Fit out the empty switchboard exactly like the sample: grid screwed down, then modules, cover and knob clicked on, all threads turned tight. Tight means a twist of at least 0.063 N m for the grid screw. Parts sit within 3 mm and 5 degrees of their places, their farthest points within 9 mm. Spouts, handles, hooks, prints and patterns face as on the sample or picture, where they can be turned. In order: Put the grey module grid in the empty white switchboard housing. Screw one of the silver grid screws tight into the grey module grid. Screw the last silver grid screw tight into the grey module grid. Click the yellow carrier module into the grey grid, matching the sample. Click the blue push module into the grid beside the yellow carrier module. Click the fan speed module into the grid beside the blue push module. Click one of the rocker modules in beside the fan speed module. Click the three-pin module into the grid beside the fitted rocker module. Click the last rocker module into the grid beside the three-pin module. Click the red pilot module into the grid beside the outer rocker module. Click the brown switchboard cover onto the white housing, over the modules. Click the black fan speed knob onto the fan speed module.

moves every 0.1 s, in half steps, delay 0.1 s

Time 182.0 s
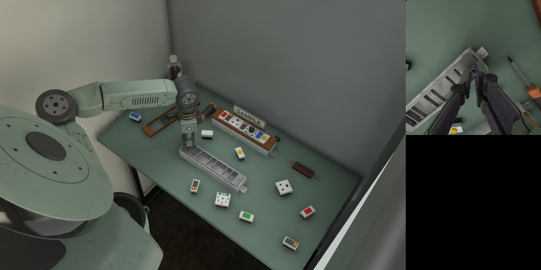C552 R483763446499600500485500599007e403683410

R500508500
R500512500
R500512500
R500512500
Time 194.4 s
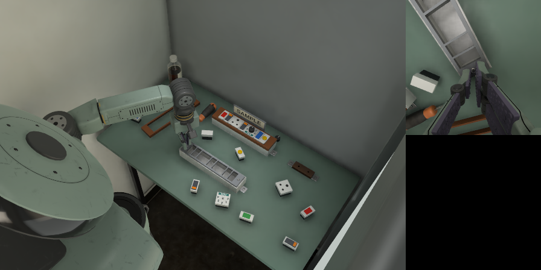C552 R481767448500600500404500472007e397707413

R507498497500616500500e507516505
R507498495500616500500
R505498495498614500500
R505496495498612500500
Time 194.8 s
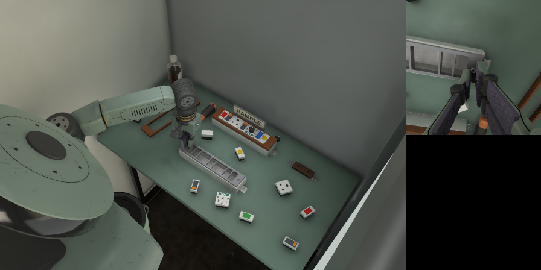C552 R482767448500600501417500556007e398710414

R503496494500600500510e504516503
R501496496500558500500
hold
hold
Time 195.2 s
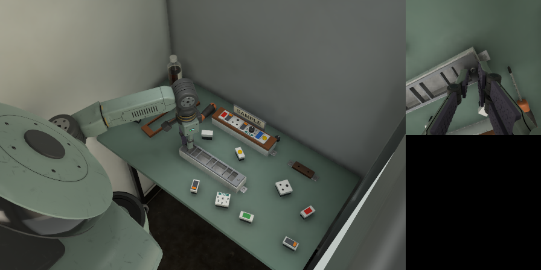C552 R483766447500600500461500592017e399712414

R500502500500492500500
R500500502500452500500
R497498504500408500500
R495498503500390500500
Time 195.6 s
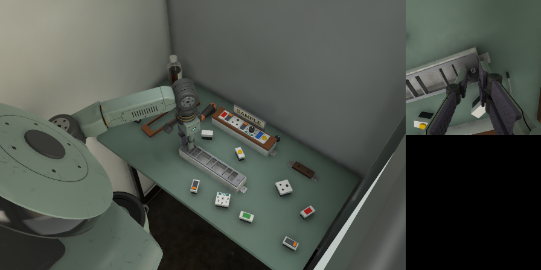C552 R483767447500600500432500573017e399711414

R493500503500386500500
R493500503500386500500
R493500503500384500500
R494500499500386500500e496502497
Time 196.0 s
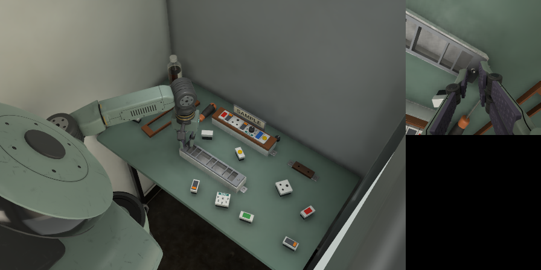C552 R481767448500600500400500494017e398710414

R494500497500388500500
R494500497500386498500
R494498497500388500500
R497500495500386500500
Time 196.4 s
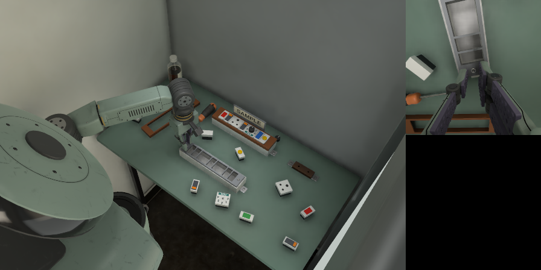C552 R480766447500600500438500421017e396709413

R499500494500384500500
R499500494500386500500
R499500494500384500500
R501502494500388500500
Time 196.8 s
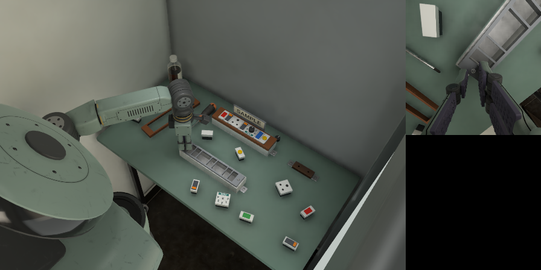C552 R480766446500600500511500401017e396707412

R503500494500388500500e502496500
R505500495500384500500
R505500497500386500500
R505500497500386500500
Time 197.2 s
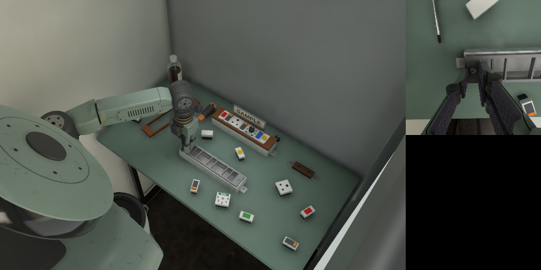C552 R481767445500600500588500453017e396705412

R507500497500388500500
R508500500500386500500
R506500501500384500500e506494503
R506500503500386500500
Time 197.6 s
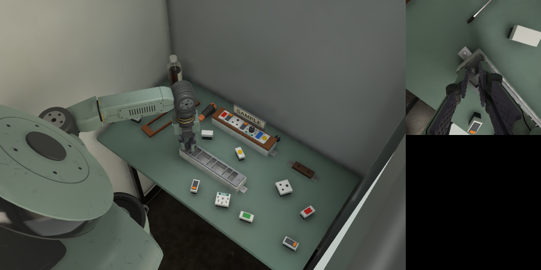C552 R482767444500600500597500526017e397702412

R505500505500386500500
R503502505500388500500
R501502504500392500500
R501502504500420500500
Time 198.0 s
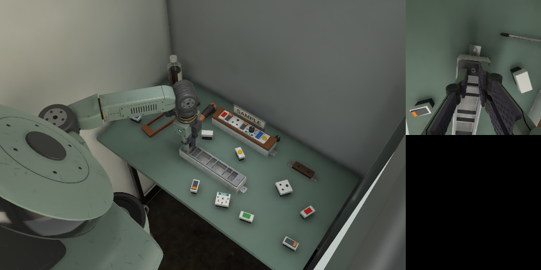C552 R483767445500600500544500590017e399700413

R501500504500452500500
R500500502500468500500
R500500500500470500500
R500502500500470500500
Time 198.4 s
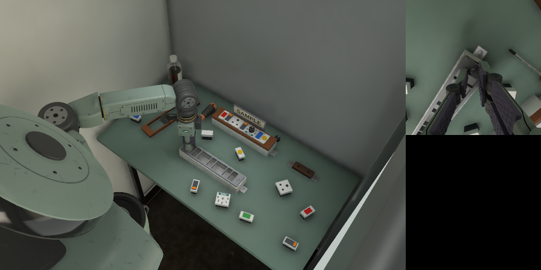C552 R483767446500600500507500600017e399698413

R500502502500470500500
R502502502500470500483e511450494
R502502502500478500500e518424489
R500500500500490500500
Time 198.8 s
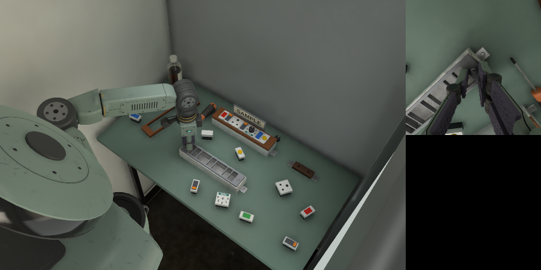C552 R483767446500600500483500599010e402688412

hold
hold
hold
hold
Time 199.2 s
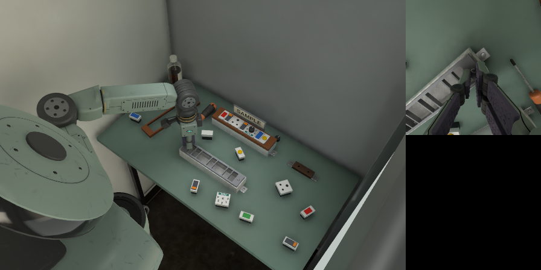C552 R483767446500600500482500598007e402687411

hold
hold
hold
R498500498500548500500
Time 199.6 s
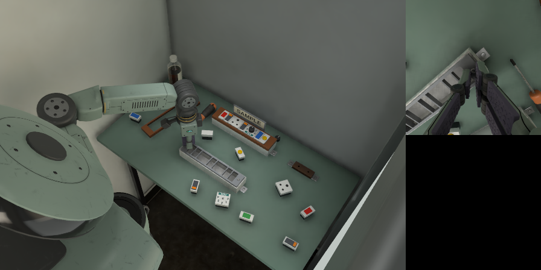C552 R483767446500600500482500598007e402687411

R499500494500596500500
R497500493500614500500
R497500493500616500500
R495500495500614500500
